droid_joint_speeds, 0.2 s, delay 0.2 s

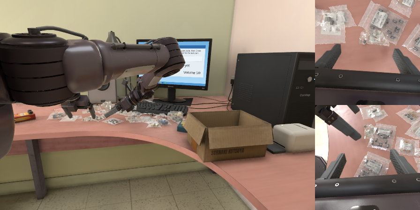R joints 100 53 -125 70 -16 58 -118, 618 -239 55, 14 83 -53, 99 -17 0, 90. L joints 104 -6 -112 69 -62 -8 -20, 611 -101 39, 51 -7 -86, -13 -99 0, 106. Torso joints 540. Camera -236 -384 321, 96 -10 -26, -10 -99 1

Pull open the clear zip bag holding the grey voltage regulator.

[0.00, 0.00, 0.00, -0.01, 0.00, 0.00, 0.00, 0.18, -0.01, 0.01, -0.02, 0.01, 0.07, -0.05, -0.02, 0.04, 0.000]
